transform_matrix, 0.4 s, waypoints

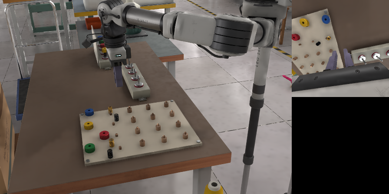R 720 -26 90, -1 0 -100, -3 -100 0, 21. Base. Camera 862 936 527, -21 -86 -46, -97 25 -4
matrix: 1.000 -0.031 -0.007 0.720 -0.031 -1.000 -0.002 -0.026 -0.007 0.002 -1.000 0.090; gripper: 0.021
base: 0.000 0.000 0.000

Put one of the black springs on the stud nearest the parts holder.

matrix: 1.000 -0.029 -0.006 0.747 -0.029 -1.000 0.002 0.054 -0.006 -0.002 -1.000 0.076
